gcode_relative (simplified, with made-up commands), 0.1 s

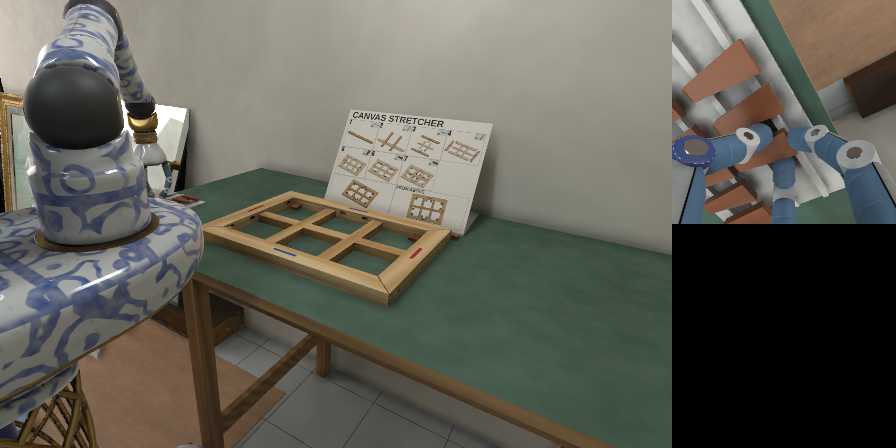R 436 442 27, -1 -3 -100, 86 51 -2, 17, tips 0 -19 147, 11 6 148, -16 9 148. Base. Camera -218 -581 404, 79 49 -38, 54 -84 3

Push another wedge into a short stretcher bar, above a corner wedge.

G91 G1 X0.0 Y0.0 Z0.0 A0.0 B0.0 C0.0 S1.5
M100 (thumb) 0.0 1.7 0.3
M100 (index) -2.3 -0.6 -0.7
M100 (middle) 2.5 -1.5 -1.0
